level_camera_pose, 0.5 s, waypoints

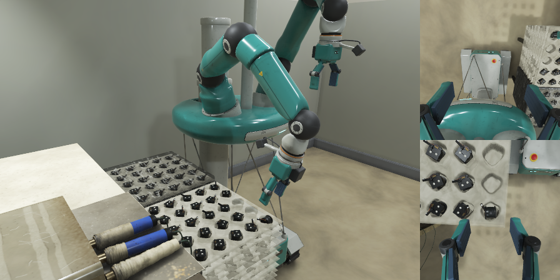R 174 425 714, -21 95 22, 73 1 68, 58. L 364 162 937, 0 100 0, -79 0 -61, 96. Camera 1145, 0 34 94, 100 0 0
R544606429479595522573501568058 L591541484500600500421500439096

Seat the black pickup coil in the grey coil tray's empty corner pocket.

R545598427479595522573501568058
